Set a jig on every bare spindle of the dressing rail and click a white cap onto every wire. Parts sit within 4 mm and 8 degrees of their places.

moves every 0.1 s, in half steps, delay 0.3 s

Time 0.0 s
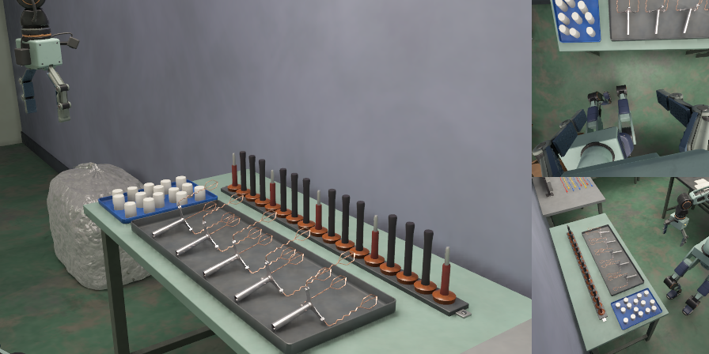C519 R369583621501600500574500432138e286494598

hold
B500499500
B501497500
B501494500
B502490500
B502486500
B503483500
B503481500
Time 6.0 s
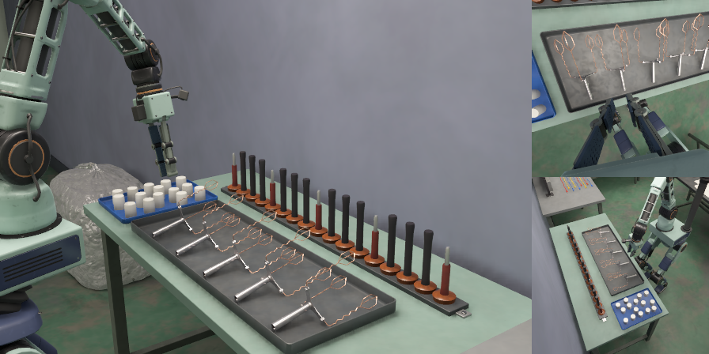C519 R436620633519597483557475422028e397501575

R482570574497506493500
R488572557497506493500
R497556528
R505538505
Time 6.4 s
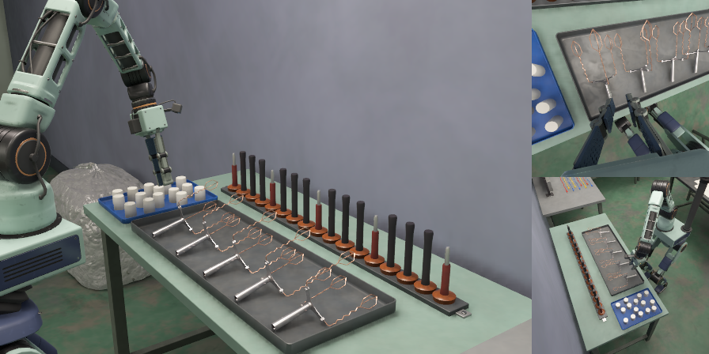C519 R430633652523595478550468420028e401513596

R507516497
hold
hold
hold
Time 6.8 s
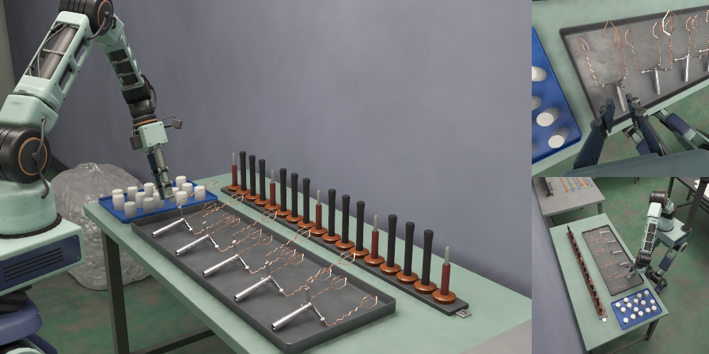C519 R430644657525594476548466419028e402523607

hold
R503518496500502500500
R505538493502504498500
R512554490e516522515
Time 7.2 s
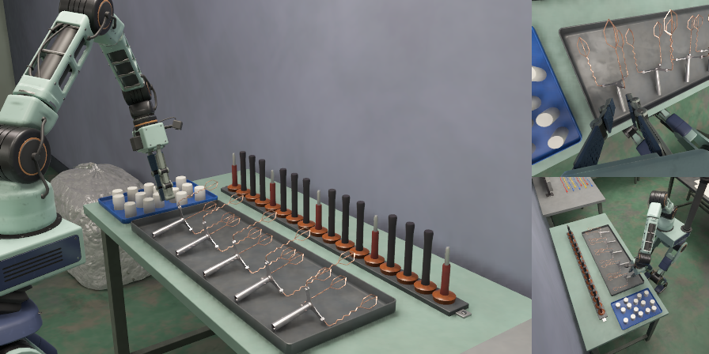C519 R430644657525594476548467419028e402523607

R514558486
R515554484
R512544488
R509532493
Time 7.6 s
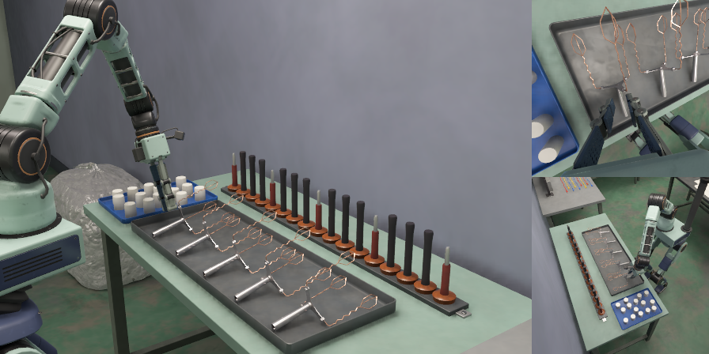C519 R432653655525594476546467418028e404526609

R507524495
hold
R500502498
hold
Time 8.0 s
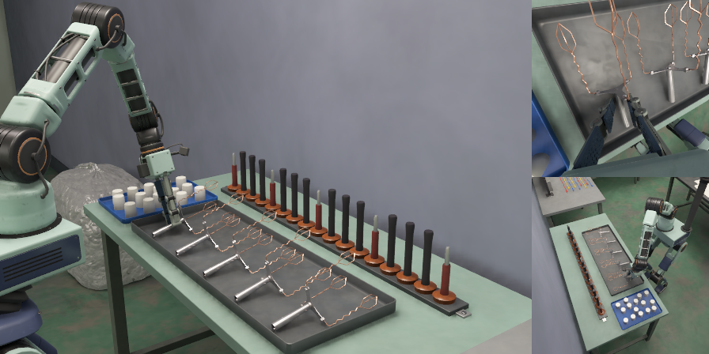C519 R434662653525594477546467418028e406531612

R500500500500500500472
hold
hold
hold
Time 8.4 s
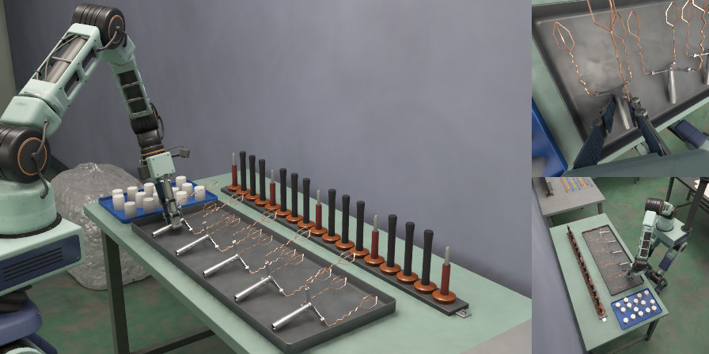C519 R434663653525594477546467418028e407531613

hold
hold
hold
hold
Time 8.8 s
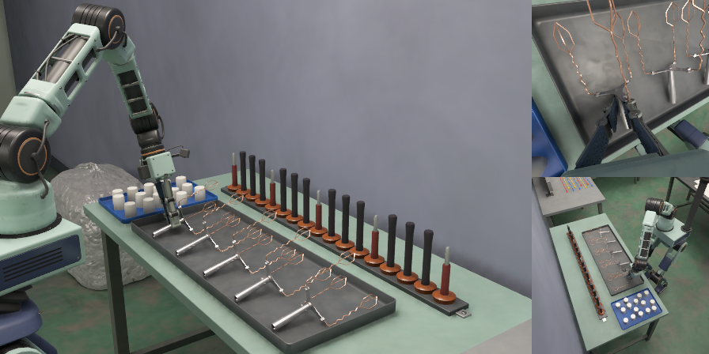C519 R434663653525594477546467418013e407531613

R500486500
R502466502
R503438505502500500500
R509418510504498499500
R520414526512490498500
R536422540521484495500
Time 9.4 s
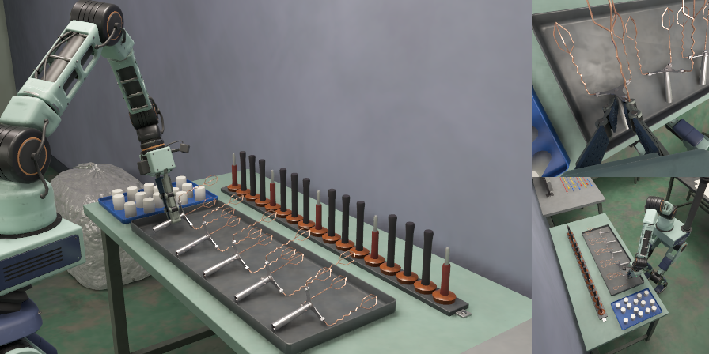C519 R435658653525594477546467418013e406529611

R546438550527482494500
R546456554529480495500
R546470554529480495500
R546476554529480495500
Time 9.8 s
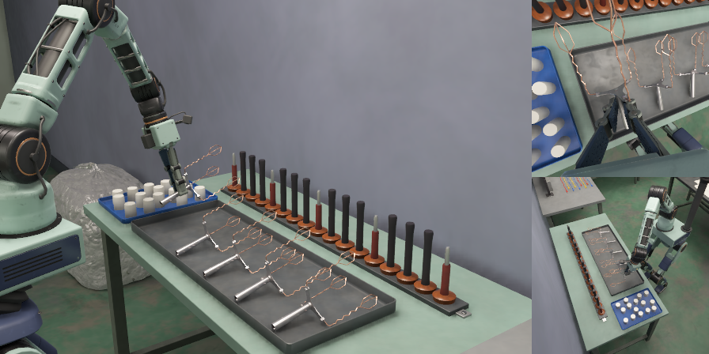C519 R440640660529595491553476418013e404519602

R545482556530480493500
R543484556532480493500
R541484556532480493500
R542482554530480491500
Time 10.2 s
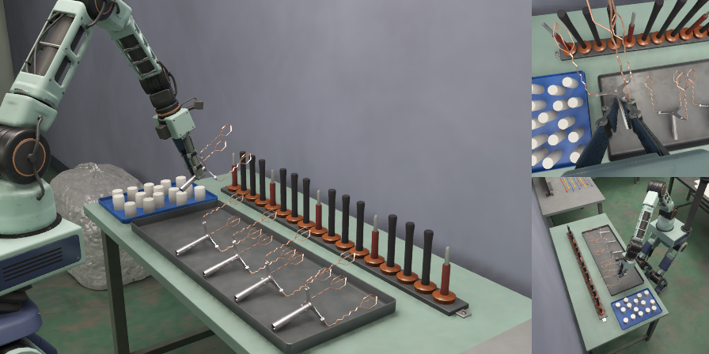C519 R451634672532593517564491424013e406514595

R539482555530480491500
R535482557530482491500
R531480558530484489500
R527478559531482487500
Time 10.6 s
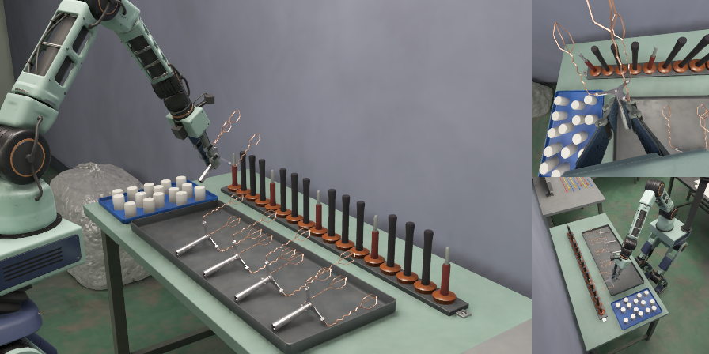C519 R460630684534584542575503434013e410514593

R525474559531482485500
R523472559531486485500e457526554
R516470560531488483500e461530554
R512468559530488481500e472532548
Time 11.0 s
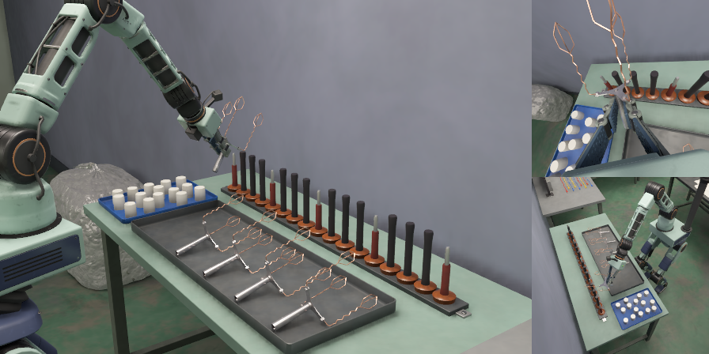C519 R467625696533570564584509447013e409517597

R510466559530488481500e481536543
R507468558530488481500
R505472558530490481500
R505478558530490481500
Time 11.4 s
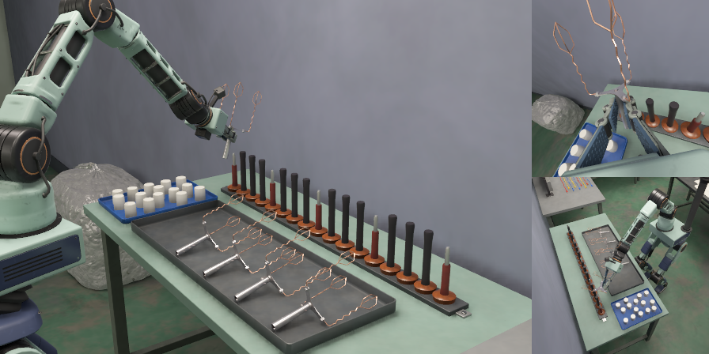C519 R470618709533549581590509458013e403523607

R505492556529490483500
R504508547525490484500
R504522527516496490500
R500526510
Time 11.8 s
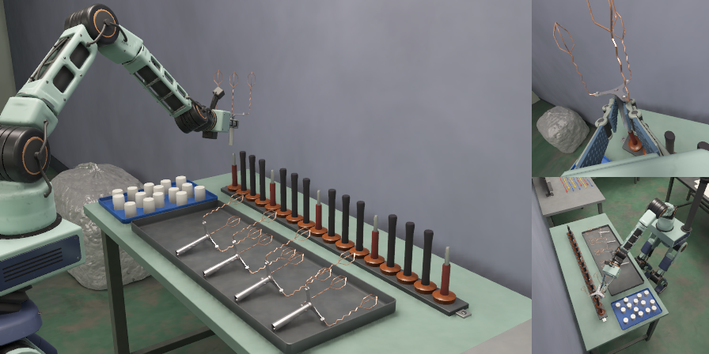C519 R471613722531525592595503467013e402533615

R498518502502500498500
hold
hold
hold
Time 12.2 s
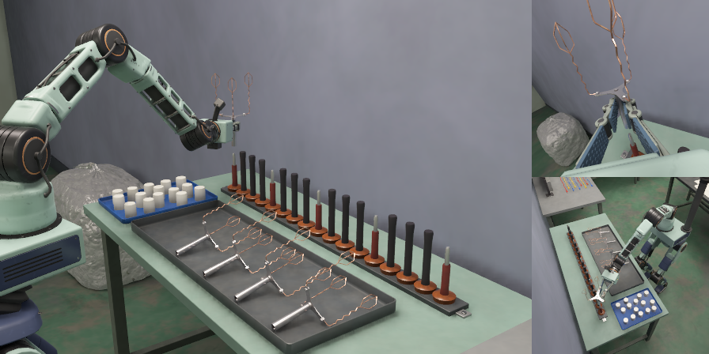C519 R472617728529514595596500470013e405544622

hold
hold
R500508498500500502500
R500518498500498502500
R500524498
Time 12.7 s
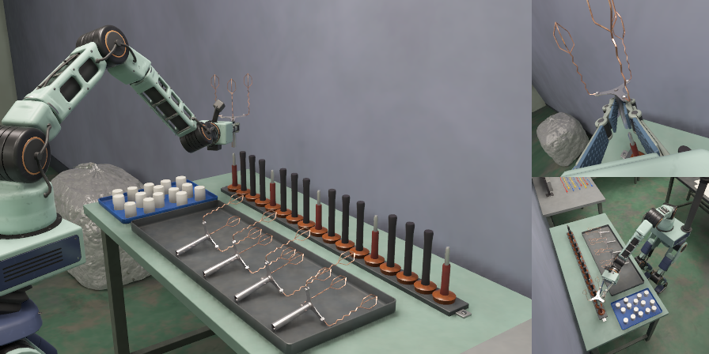C519 R472617728529514595596500471013e405545622

R498524498
R498526500
R500530500
R500532500
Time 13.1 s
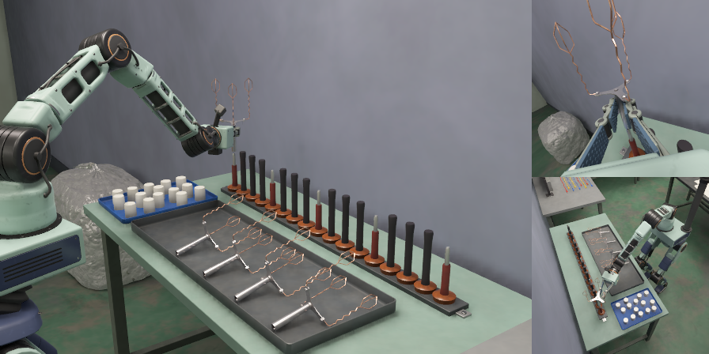C519 R472621727528514595596501472013e406547622

R500530498
R500524500
R500518500
R500510500
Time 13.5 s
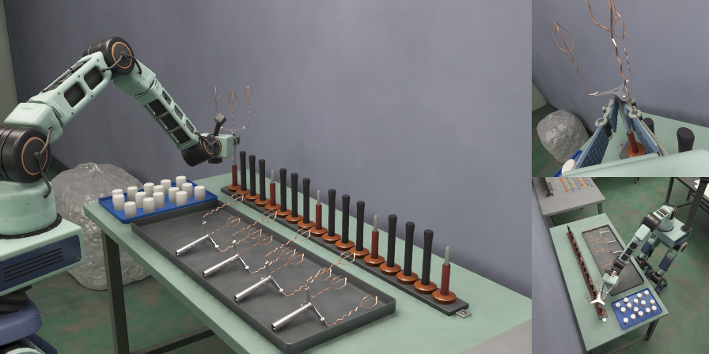C519 R472628727528514595596500472013e407551624

hold
hold
R502506498498500502515
hold
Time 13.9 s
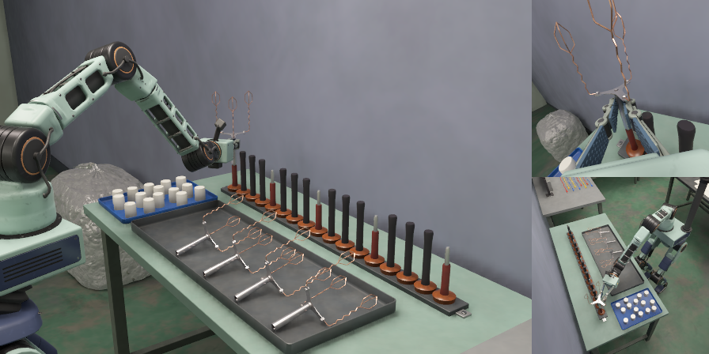C519 R472631727528513595596501472013e408554625

hold
hold
hold
hold
hold
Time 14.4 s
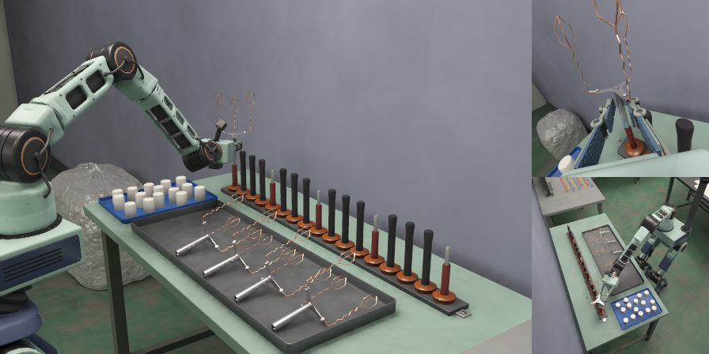C519 R472631727528515595596501472028e408554625

hold
R494496485e489492502
R489494466e486480498
R482490440
R479488417
R480488403495502505500
